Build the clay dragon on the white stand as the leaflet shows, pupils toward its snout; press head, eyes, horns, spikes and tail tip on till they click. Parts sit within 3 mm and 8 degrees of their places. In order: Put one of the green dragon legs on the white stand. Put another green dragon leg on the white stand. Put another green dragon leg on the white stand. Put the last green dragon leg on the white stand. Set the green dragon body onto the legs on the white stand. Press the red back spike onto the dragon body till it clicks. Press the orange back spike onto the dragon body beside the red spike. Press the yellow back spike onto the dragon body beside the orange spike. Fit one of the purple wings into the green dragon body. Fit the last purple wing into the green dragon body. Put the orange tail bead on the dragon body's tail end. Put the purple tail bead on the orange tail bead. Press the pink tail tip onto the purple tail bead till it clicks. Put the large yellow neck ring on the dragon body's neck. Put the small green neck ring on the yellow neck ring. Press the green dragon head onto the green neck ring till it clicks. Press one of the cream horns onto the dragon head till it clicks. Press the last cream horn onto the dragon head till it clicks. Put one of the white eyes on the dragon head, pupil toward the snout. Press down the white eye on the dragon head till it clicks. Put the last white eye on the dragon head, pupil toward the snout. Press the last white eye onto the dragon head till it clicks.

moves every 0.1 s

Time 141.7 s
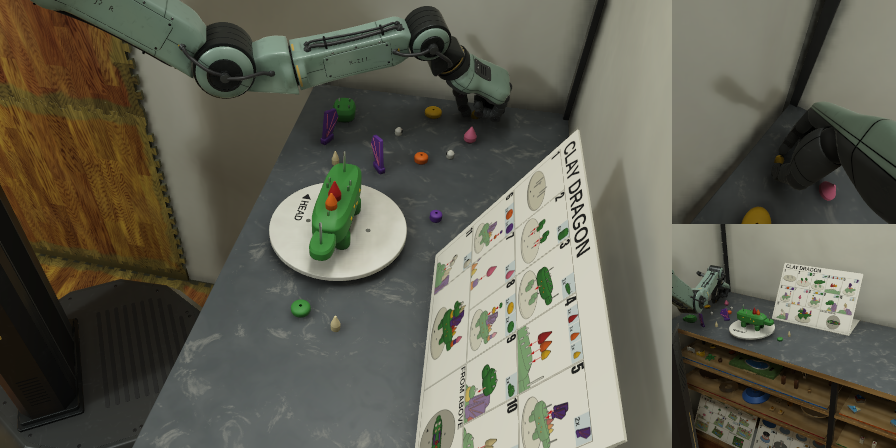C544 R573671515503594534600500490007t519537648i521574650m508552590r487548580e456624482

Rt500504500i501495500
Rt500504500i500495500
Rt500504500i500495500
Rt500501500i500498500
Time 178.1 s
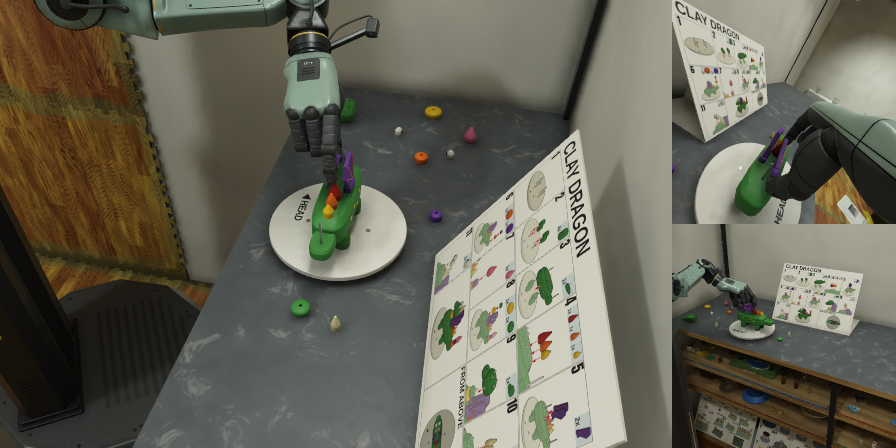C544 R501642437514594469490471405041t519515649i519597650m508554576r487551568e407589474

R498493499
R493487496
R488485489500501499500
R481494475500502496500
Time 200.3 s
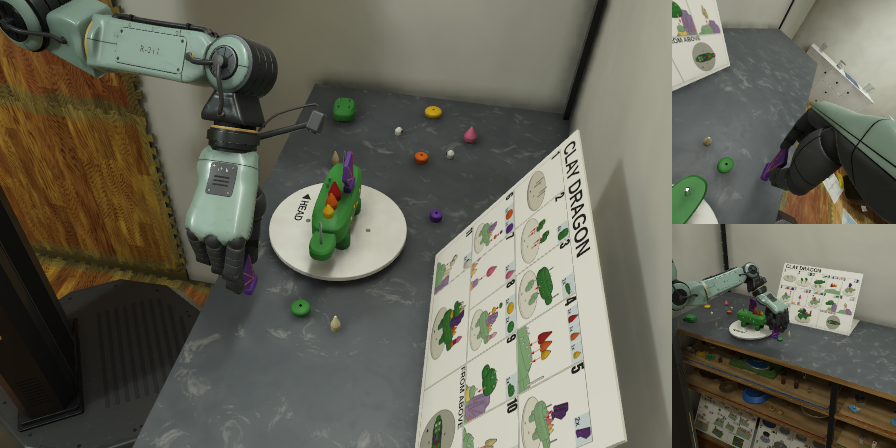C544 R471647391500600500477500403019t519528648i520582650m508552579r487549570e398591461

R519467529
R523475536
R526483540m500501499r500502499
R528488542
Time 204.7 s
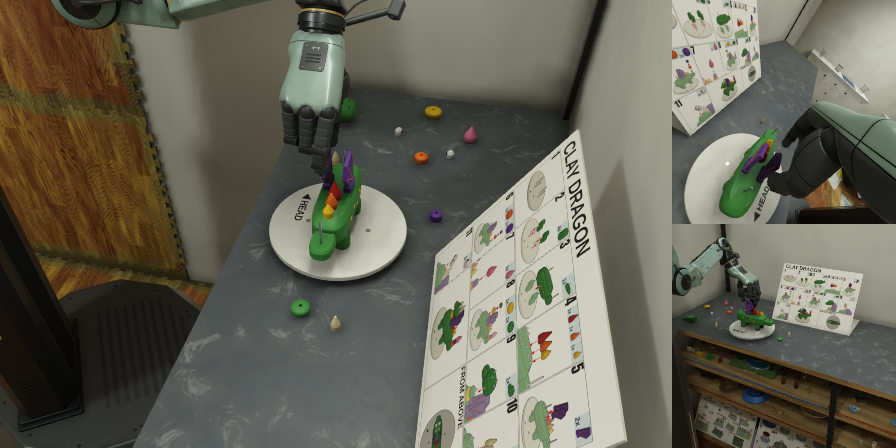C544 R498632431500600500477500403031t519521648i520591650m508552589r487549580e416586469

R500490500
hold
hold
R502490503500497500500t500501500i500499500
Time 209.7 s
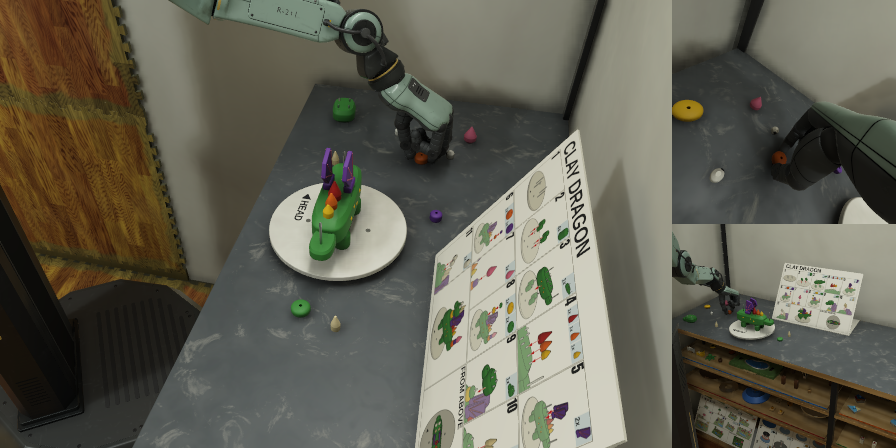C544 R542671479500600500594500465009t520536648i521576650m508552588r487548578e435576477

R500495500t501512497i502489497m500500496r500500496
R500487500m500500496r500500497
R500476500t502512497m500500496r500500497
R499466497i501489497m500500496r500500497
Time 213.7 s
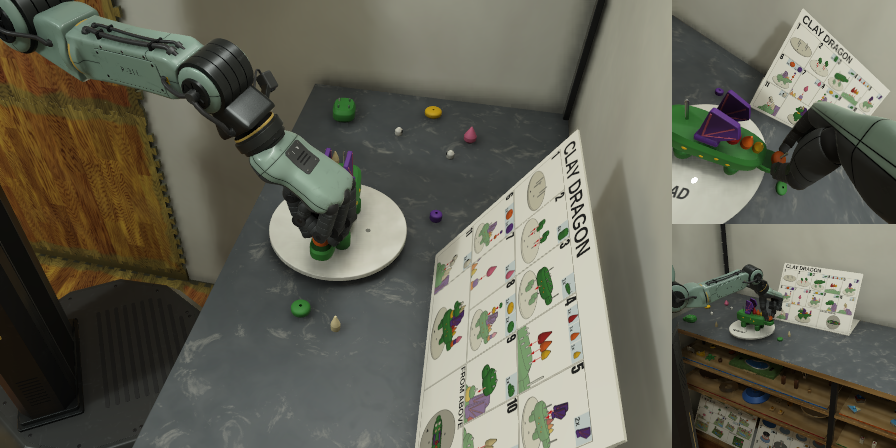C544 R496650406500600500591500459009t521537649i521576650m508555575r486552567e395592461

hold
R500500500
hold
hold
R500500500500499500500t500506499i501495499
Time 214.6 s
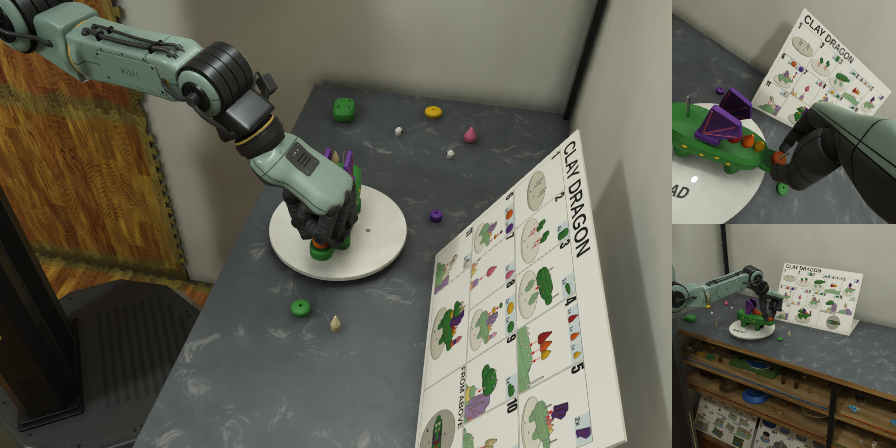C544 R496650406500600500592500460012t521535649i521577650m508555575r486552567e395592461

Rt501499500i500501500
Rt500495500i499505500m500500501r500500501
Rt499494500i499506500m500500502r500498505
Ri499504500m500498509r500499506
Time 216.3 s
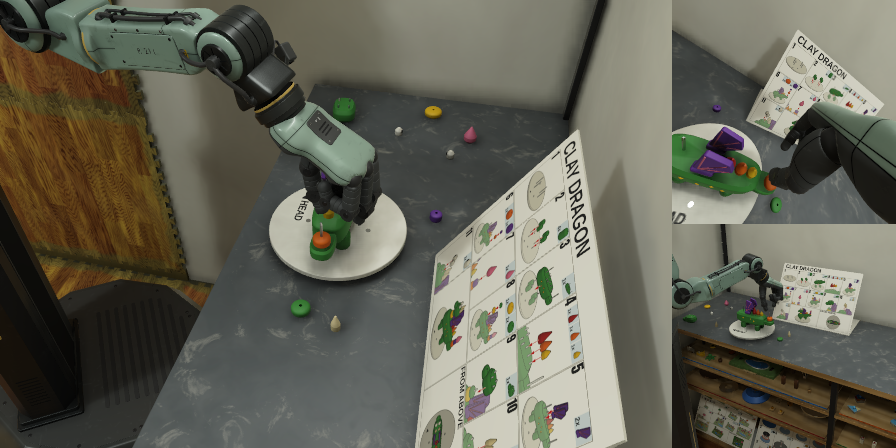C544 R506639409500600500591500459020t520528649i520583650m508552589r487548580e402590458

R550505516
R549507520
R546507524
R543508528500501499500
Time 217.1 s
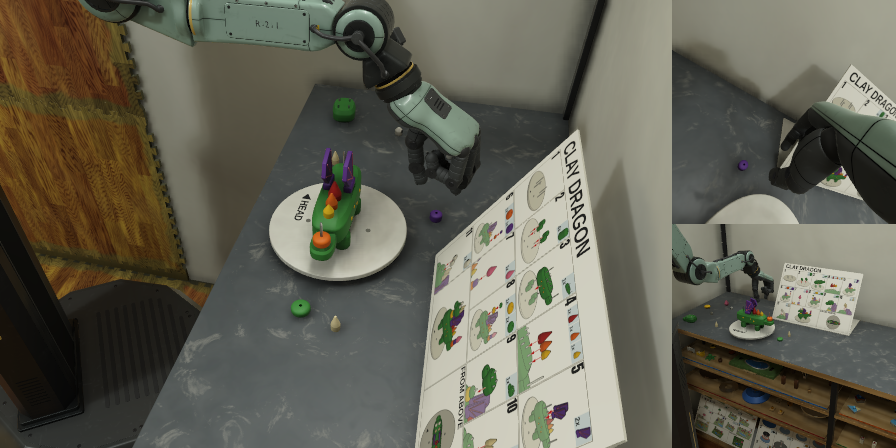C544 R542648433499600500590501457020t520528649i520583650m508552589r487548580e429579460

R506533525
R502530512
R500521503
R499509500
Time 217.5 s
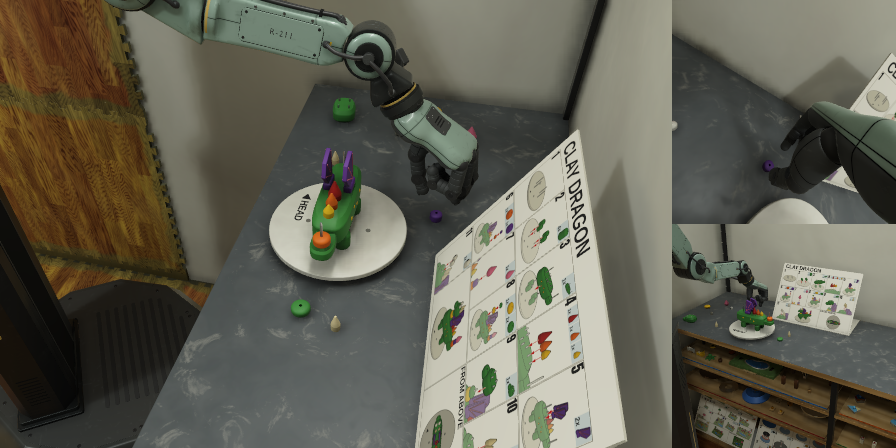C544 R544660440500600500590500457020t520528649i520583650m508552589r487548580e434577462

hold
hold
hold
R500507500t499502500i500499500
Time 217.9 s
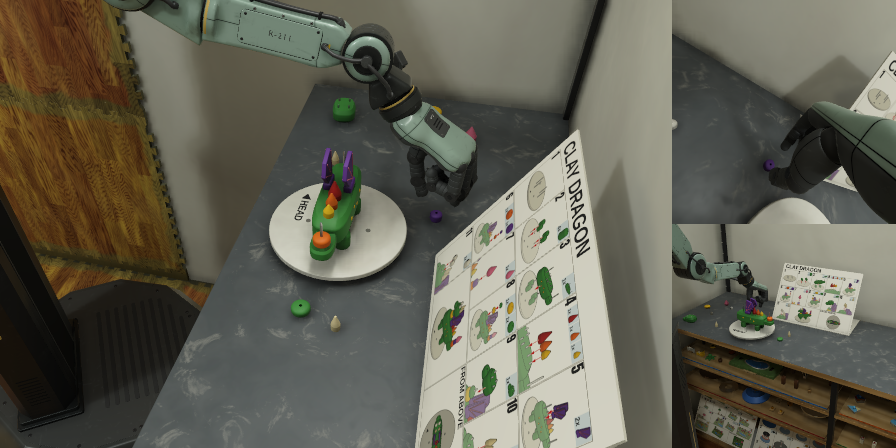C544 R543661440500600500590500457020t520528649i520583650m508552589r487548580e434577462

R500514500t500506499i501495499m500500499r500500499
R500516500t500502500i500498500m500501501r500499500
R500515500t500503500i500497500r500500499
R499513500t500499500i500501500r500500501
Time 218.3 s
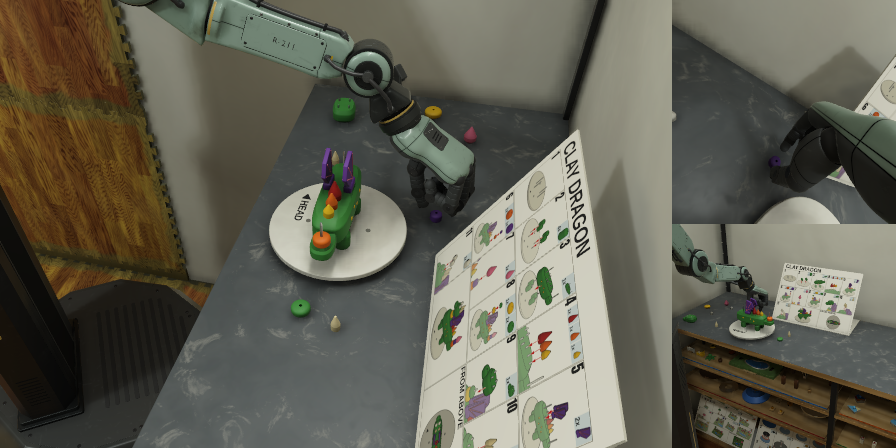C544 R544667440500600500590500457016t520532649i520581650m508553589r487548579e437574461

R500510500
R500507500i500501500
R500504500
R500502500
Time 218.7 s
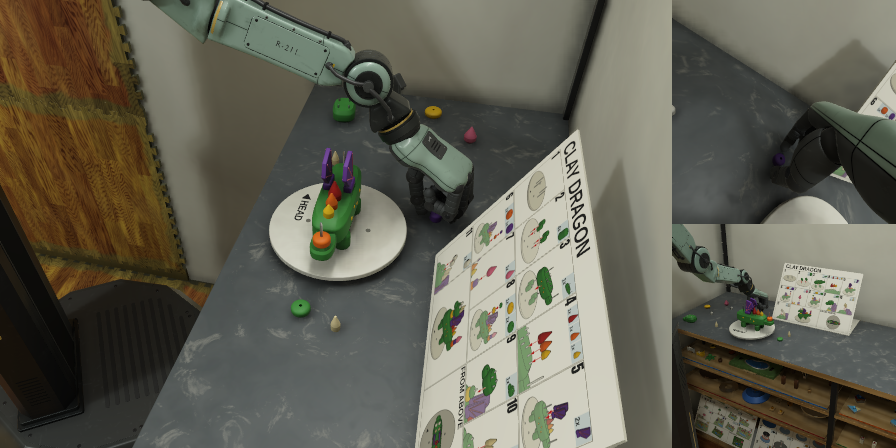C544 R544671440500600500590500457017t520531648i520581650m508553590r487548580e440572461

hold
hold
hold
R499501500t500503500i500497500
Rt500504500i500496500
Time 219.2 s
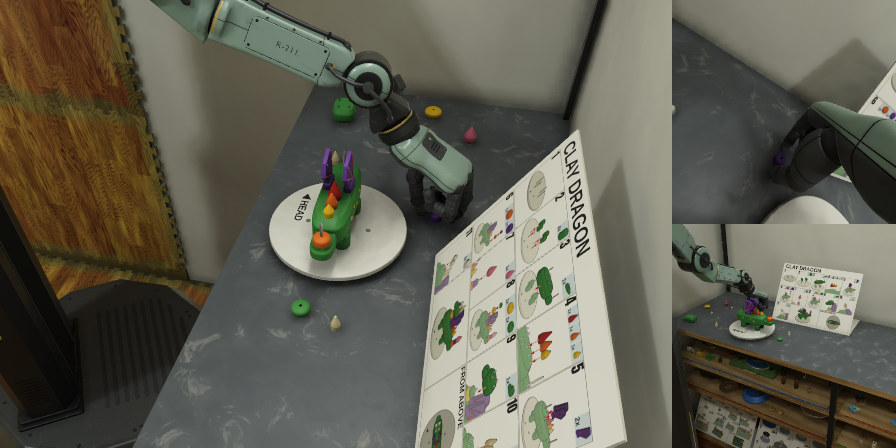C544 R544671440500600500590500457014t520533648i520580650m508553590r487548580e440572461

R500501500t500504500i500496500
Rt500504500i501496500
Rt500503500i501496500
Rt499503500i500496500
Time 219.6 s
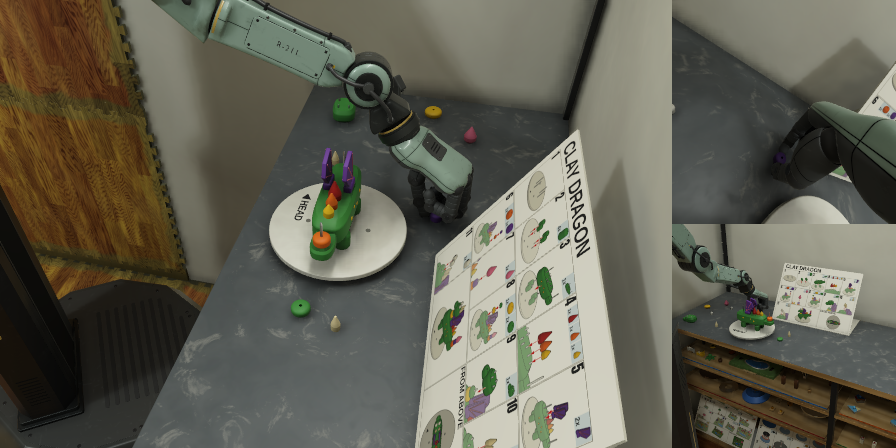C544 R544671440500600500590500457008t520537649i521575650m508553590r487548580e440572461

Rt500504500i500496500
Rt500503499i500497499m500499499r500500499
Rt501508498i501493498m500499496r500500497
Rt502512496i502489496r500500496
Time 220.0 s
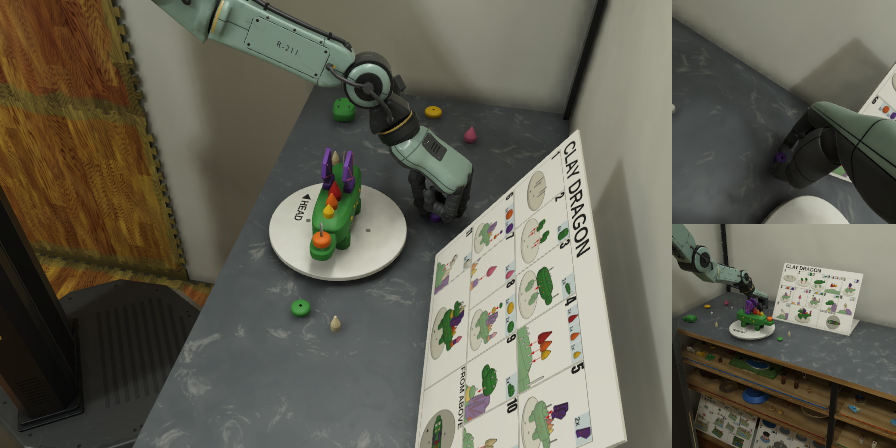C544 R544671440500600500590500457006t519538648i521574650m508552587r487548578e440572461

Rm500500496r500500496
Rt501512497i502488497m500500496r500500496
Rm500500496r500500497
Rm500500496r500500497
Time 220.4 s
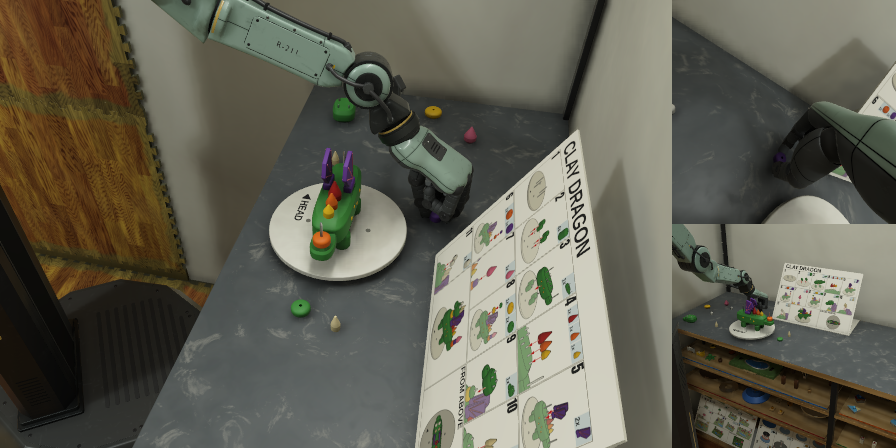C544 R544671440500600500590500457005t519539648i521573650m508552582r487548573e440572461

Rm500500496r500501497
hold
R500498500m500500496r500501497
R500495500
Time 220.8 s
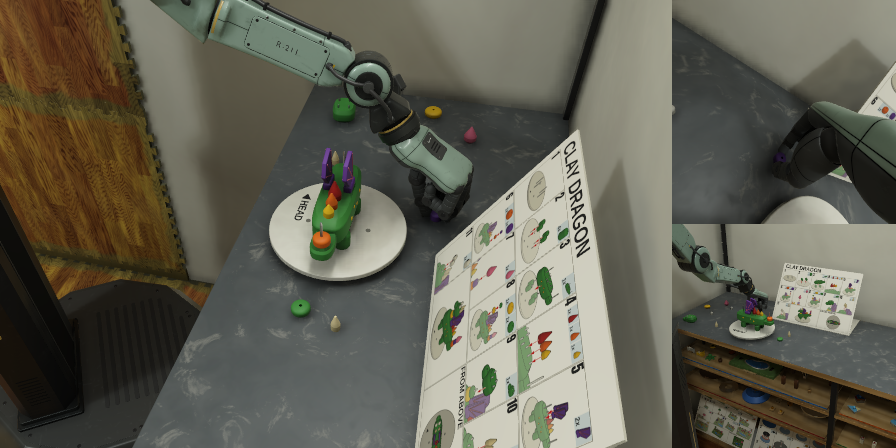C544 R544670440500600500590500457005t519539648i521573650m508553578r487550570e440572461

R500487500
R500476500t502512497m500502499r500501498
R499467498
R498461495
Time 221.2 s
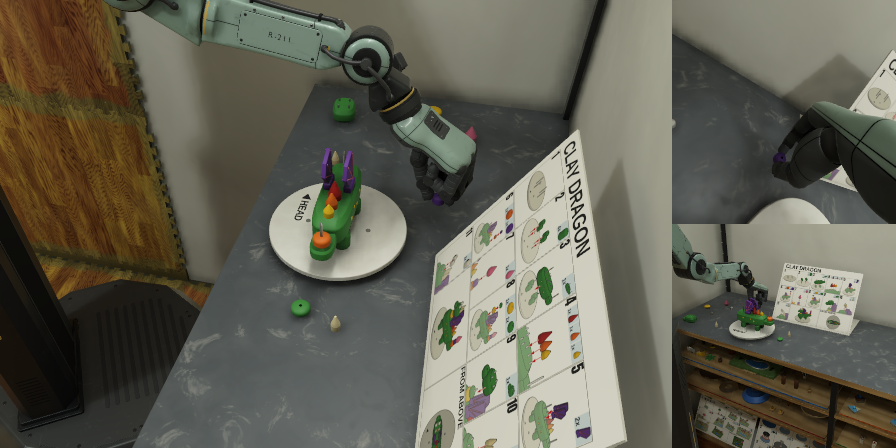C544 R543659439501600500590500457006t519539648i521573650m508554576r487551568e433577462

R497460489500501500500
R493466476
R487474464500501501500
R477483461500502501500
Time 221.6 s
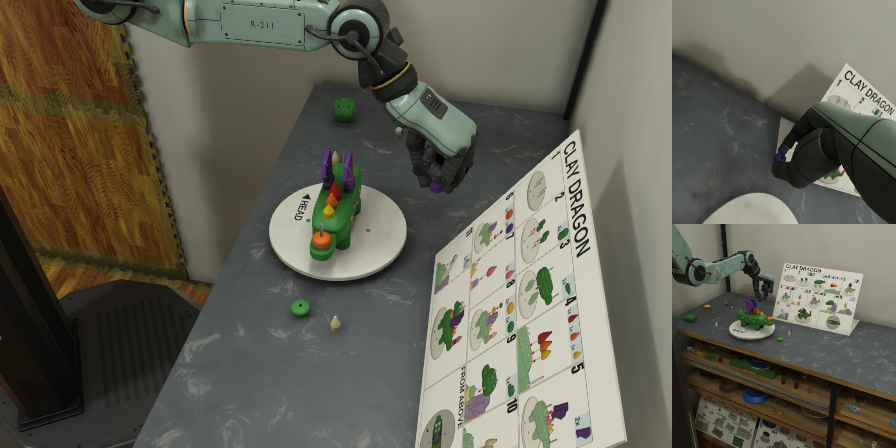C544 R539645428501600500590499456006t519539648i521573650m508554576r487551567e427580459

R468489463
R460493468500502501500
R456493473
R454494477
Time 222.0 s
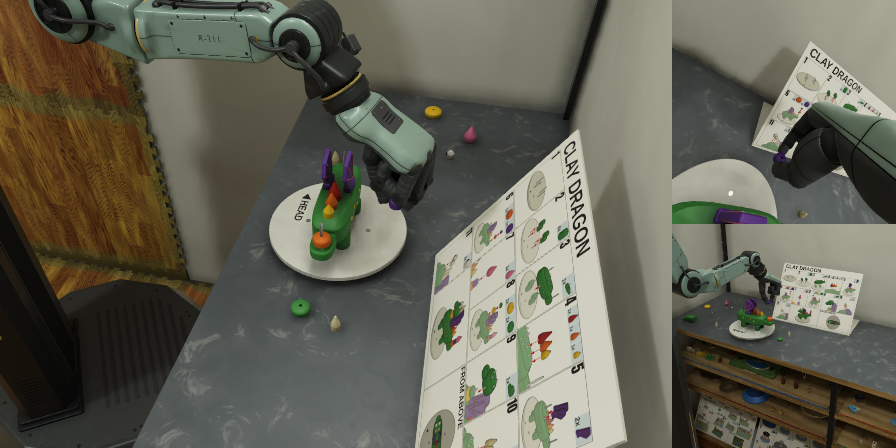C544 R520641414501600500589499454006t519539648i521573650m508554576r487551567e414586457

R453494479500501500500
R453495482
R457496485500501501500
R466497489
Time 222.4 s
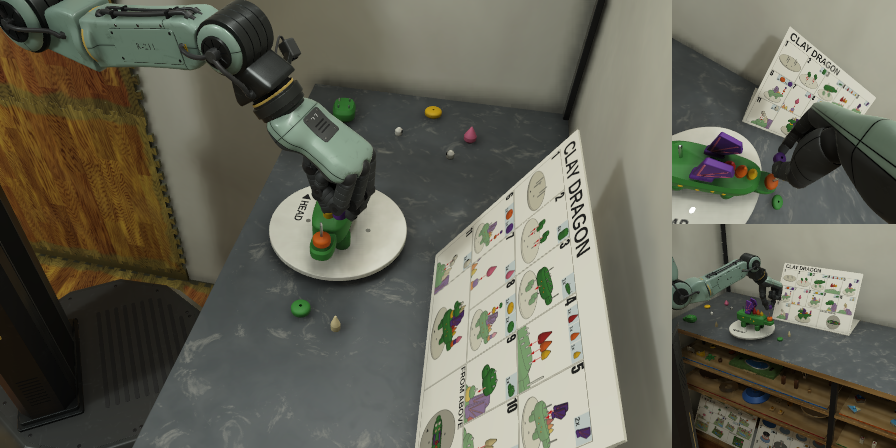C544 R501639407501600500588499453006t519539648i521573650m508554576r487551567e399591460

R476498493500501501500
R488500496
hold
hold
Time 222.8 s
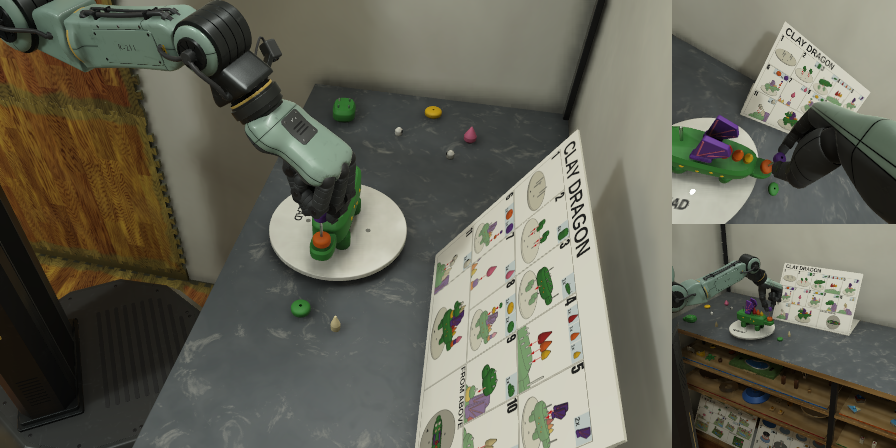C544 R496638406501600500588499452006t519539648i521573650m508554576r487551567e394592461

hold
R500501500500500501500
R500503500
R500504500
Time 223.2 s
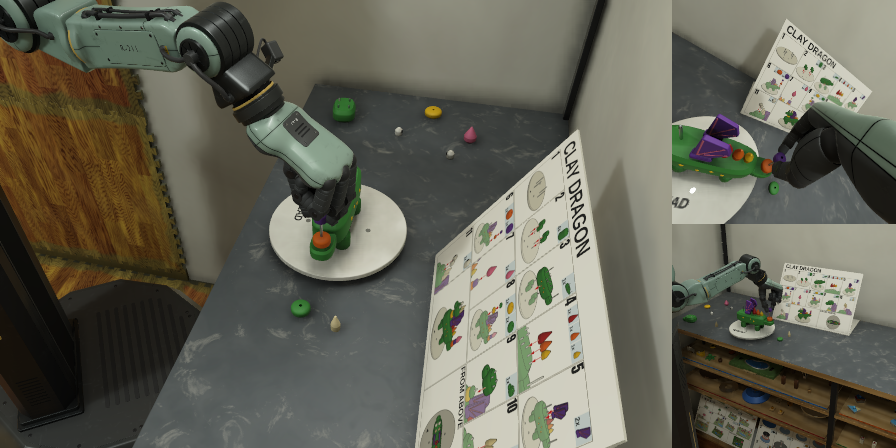C544 R496639406500600500588500452006t519539648i521573650m508554576r487551567e395591461

R500505500
R500506501
R499507501
R499511500
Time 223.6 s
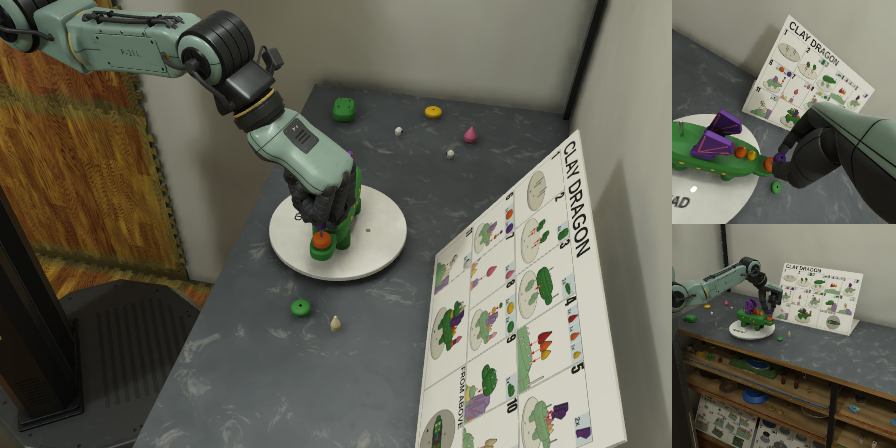C544 R496642406500600500588500452006t519539648i521573650m508554576r487551567e395592461

R500514500
R500511500
R500506500
hold
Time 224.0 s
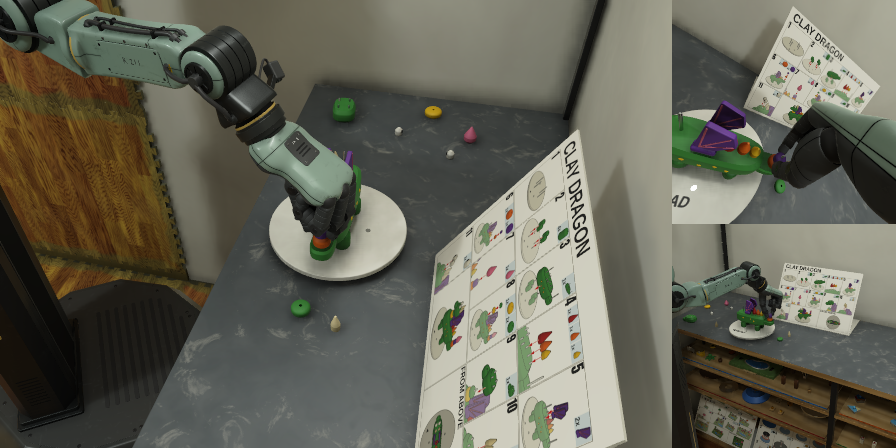C544 R496646406500600500588500452006t520539648i521573650m508554576r487551567e394592461

Rt503512497i501488496r500501500
hold
hold
Rt501506498i501494498
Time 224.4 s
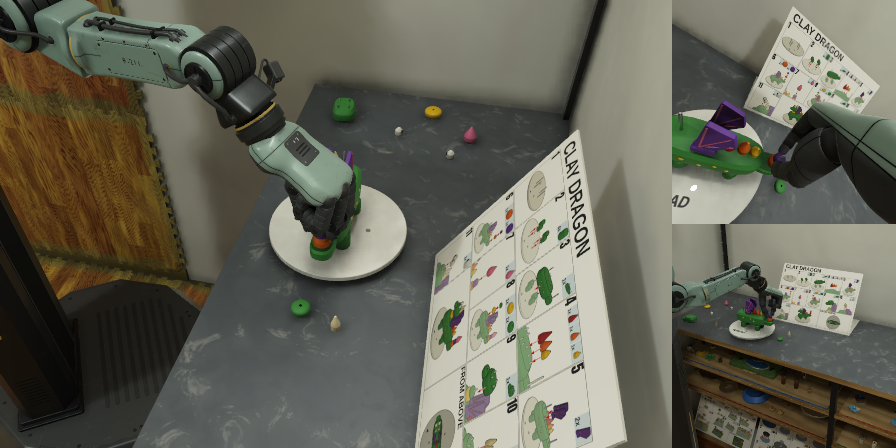C544 R496646406500600500588500452006t521539649i521573650m509554576r486552567e394592461

Rt499500500i500501500r500499500
hold
Rt499500500i500501500
Rt500499500
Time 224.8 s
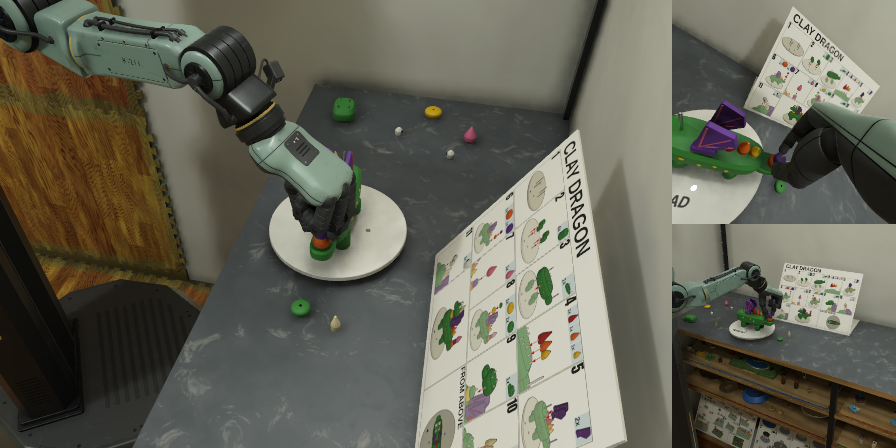C544 R496646406500600500588500452009t520537649i521575650m509554576r487551567e394592462

Ri500501500
Rt500495500i499505500m500500501r500500501
Rt500492500i499508500m500501504r500499506
Rm500498508r500497507
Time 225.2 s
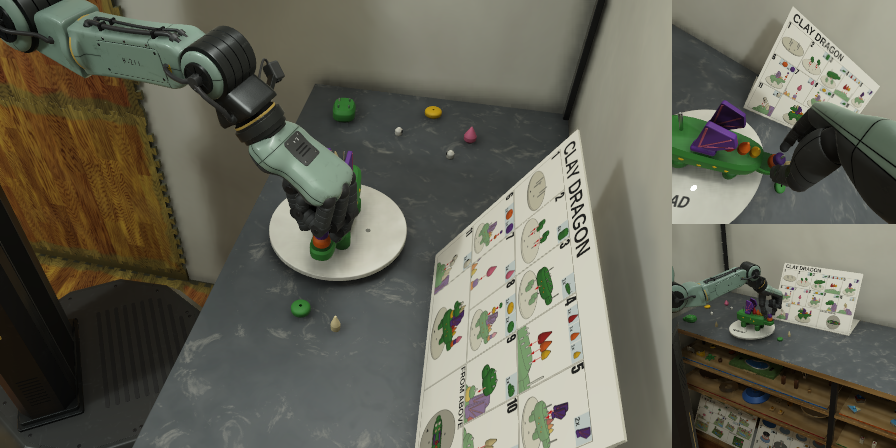C544 R496646406500600500588500452018t520531649i520582650m509555579r487550571e394592462

Rm500496507r500498508
Rt500499500m499499507r500500506
Rm499500506
Rm500500503r500500502
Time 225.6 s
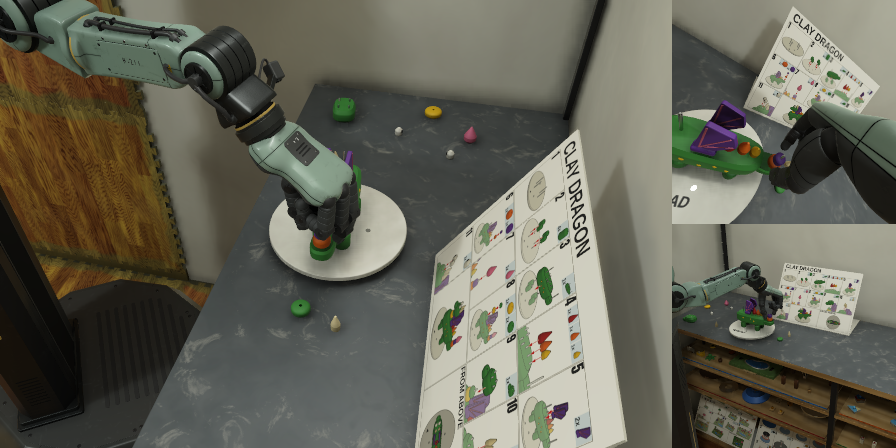C544 R496646406500600500588500452020t520529649i520584650m508552588r487549578e394592461

Ri500499500m500500502
Rr500500501
Rm500501501
R500493500
R500481500
R503469504
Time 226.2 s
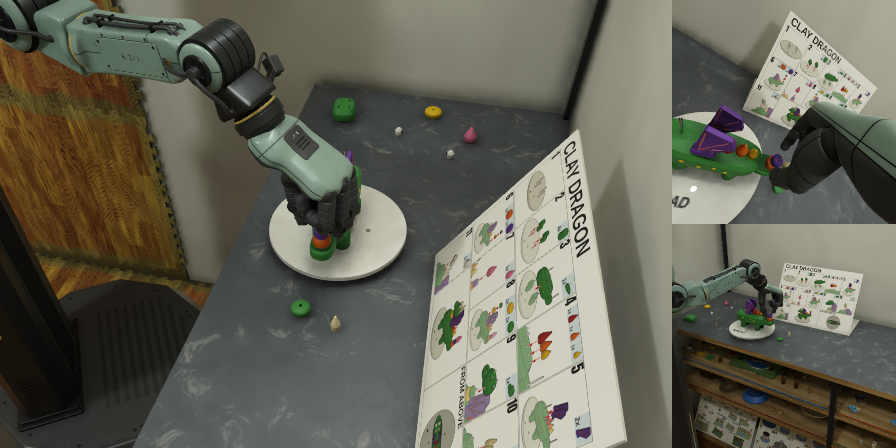C544 R496642406500600500588500452020t520529649i520583650m508552589r487549580e394592461

R508461511501500500500
R516463520502500500500
R524472530503500499500
R530482537504500498500
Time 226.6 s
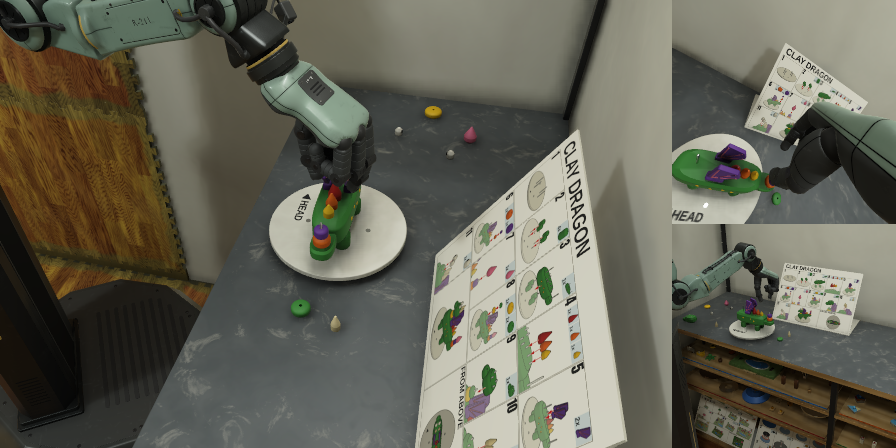C544 R503627415501600502588500452020t520529649i520583650m508552589r487549580e399591461

R531491540505500498500
R531497540506501497500
R531501540506501497500
R532502540505500497500
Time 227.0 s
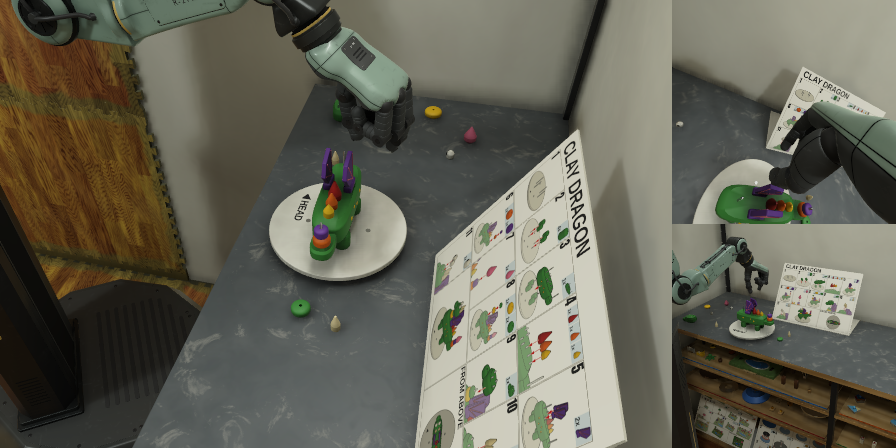C544 R517625433505599510587500451020t520529649i520583650m508552589r487549580e406589463

R531504540504500498500
R531504540504500497500
R531504541504500497500
R531504540504501497500
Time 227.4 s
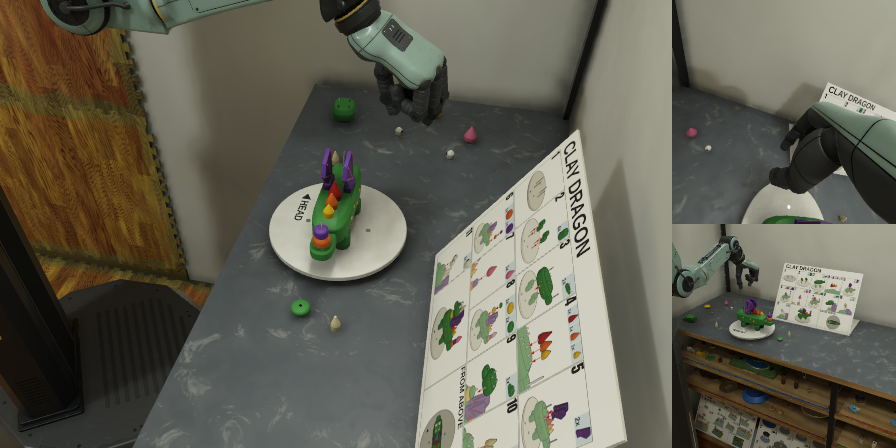C544 R532627451508598516587501451020t520529649i520583650m508552589r487549580e415586466

R531504540504501497500
R531504540504500497500
R531504540504500497500
R531503540504501497500
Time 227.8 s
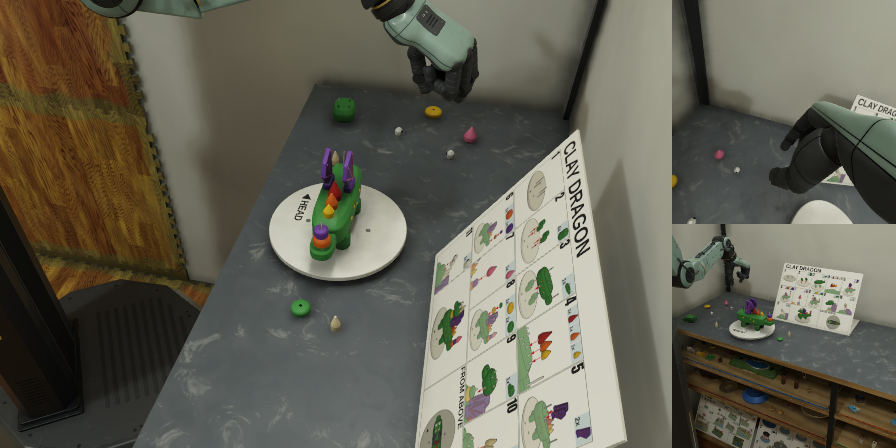C544 R546629469512597521587501450020t520529649i520583650m508552589r487549580e426582470

R531503540504501497500
R531504540504500497500
R530504539504500497500
R526503533504500498500
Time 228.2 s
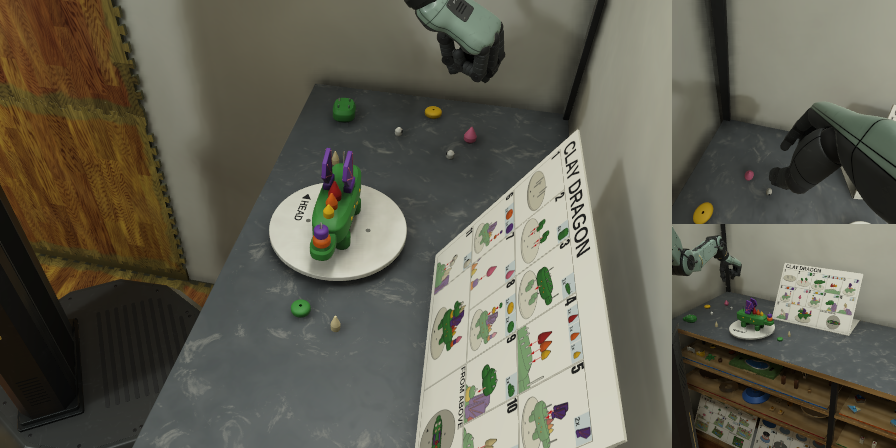C544 R561631487515595527586501450020t520529649i520583650m508552589r487549580e438574476

R520502525503500498500
R512501515
R504500505
hold
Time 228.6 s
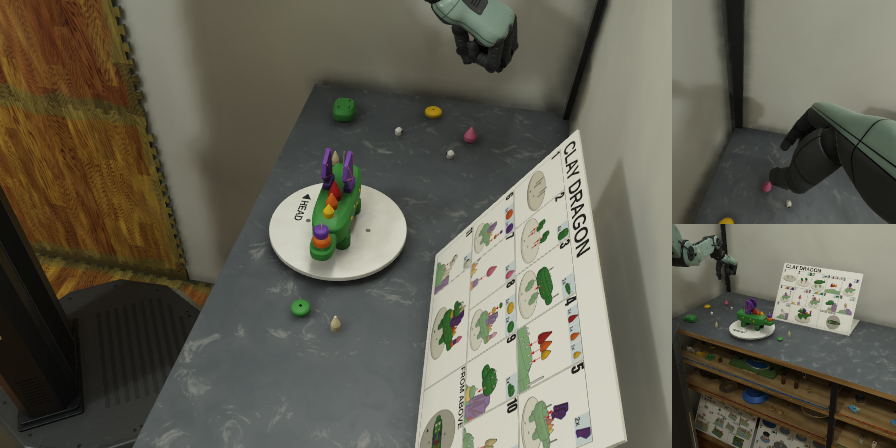C544 R567631494516594529586501450020t520529649i520583650m508552589r487549580e444569479

hold
R500500500
hold
R501504500e500504500
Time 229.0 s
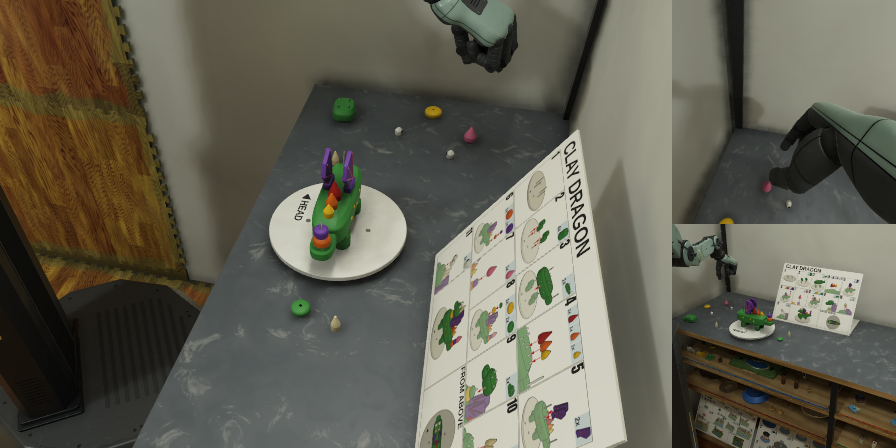C544 R567631494517594529586500450020t520529649i520583650m508552589r487549580e444569479

R500510500e500510500
R500517500e500517500
R500523500e500520500
R500526500e500520500
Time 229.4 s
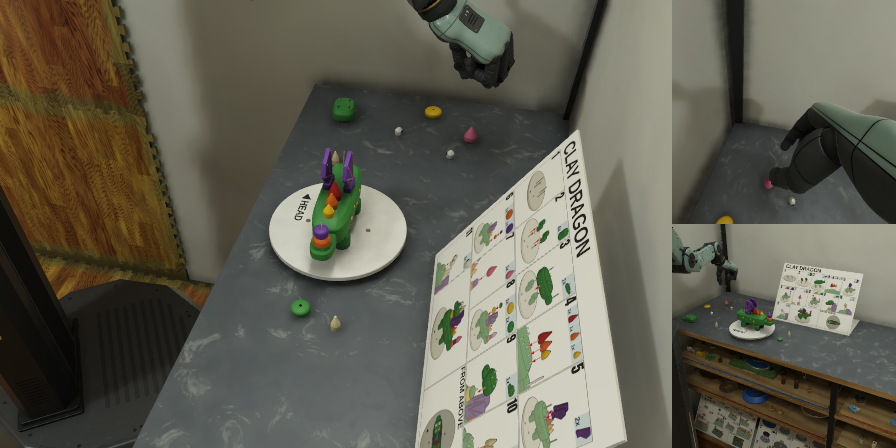C544 R567640494517594529586500450020t520529649i520583650m508552589r487549580e444576479

R500522500e500520500
R500520500e500520500
R500520500e500520500
R500519500e500520500
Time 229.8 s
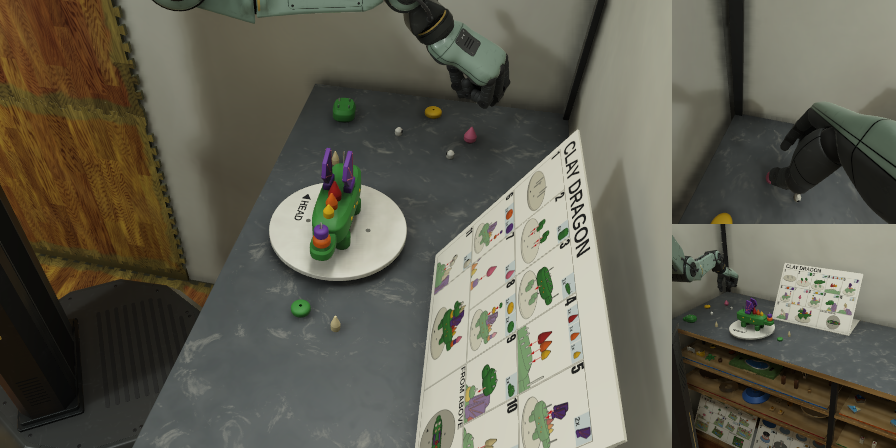C544 R567650494517594529586500450020t520529649i520583650m508552589r487549580e444585479

R500519500e500520500
R500519500e500520500
R500519500e500520500
R500518500e500520500
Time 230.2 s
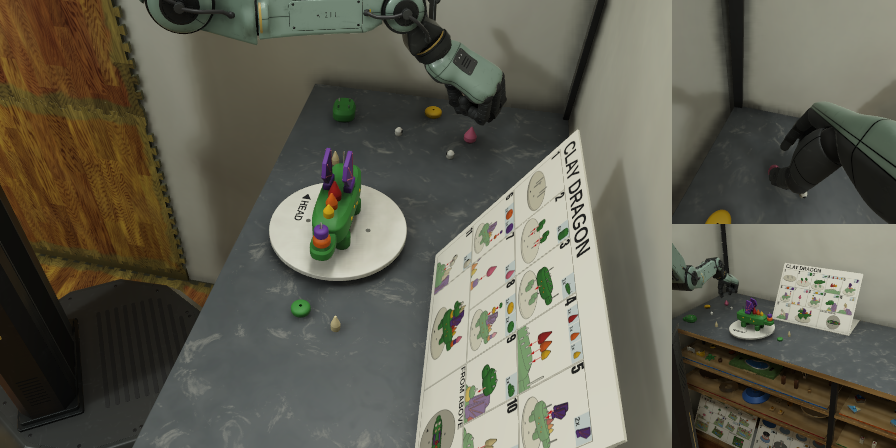C544 R567659494517594529586500450020t520529649i520583650m508552589r487549580e444594479

R500514500e499521500
R500507500e499514500
hold
hold
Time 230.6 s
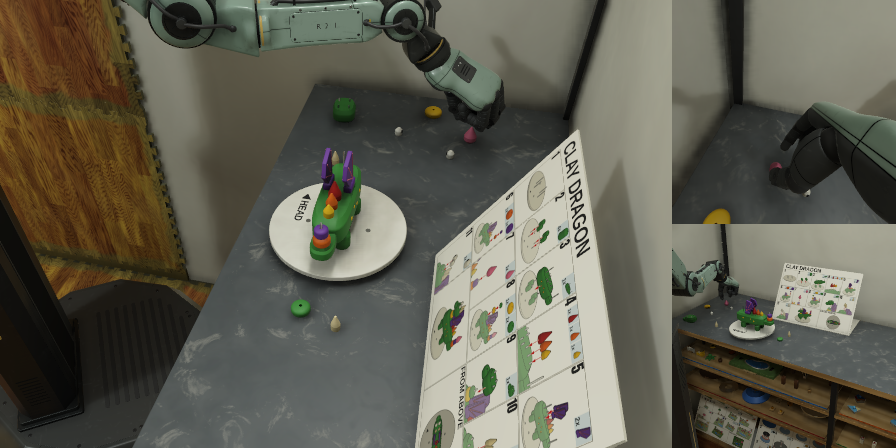C544 R567661494517594529586500450020t520529649i520583650m508552589r487549580e444599479

hold
hold
R500506500500501500500
R500512500
